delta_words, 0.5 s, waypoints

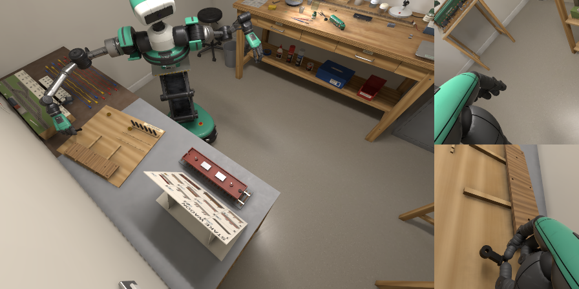R -912 947 734, -1 100 0, 57 0 -82, 0, tips 17 35 106, 19 55 108, 7 45 64, -10 41 58, -21 41 52. L 174 797 1185, 0 100 0, -58 -1 82, 96, tips 15 12 123, 21 -106 124, 4 -106 125, -13 -107 122, -28 -104 102. Base. Camera 1826, -5 84 55, 100 5 0

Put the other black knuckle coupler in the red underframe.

R right 158 up 45 away 26 cw 21t500503499i500497499m500500500r500500500l500500500 L right 0 B500500500
